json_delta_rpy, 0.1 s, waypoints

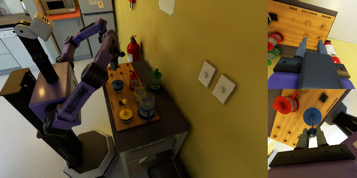R 406 122 260, 0 0 -100, -70 -71 0, 26. L 388 401 247, 0 0 -100, -4 100 0, 35. Base. Camera 321 -675 818, 19 69 -70, 96 -29 -3

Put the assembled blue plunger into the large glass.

{"right": {"position": {"x": 23.8, "y": -96.2, "z": 72.9}, "rotation": {"roll": -0.1, "pitch": 0.1, "yaw": 0.0}, "grip": 0.24}, "left": {"position": {"x": 0.0, "y": -1.1, "z": 0.5}, "rotation": {"roll": 0.1, "pitch": 0.0, "yaw": -0.9}}, "base": {"forward": -0.1, "left": 0.0, "turn_left": -0.1}}
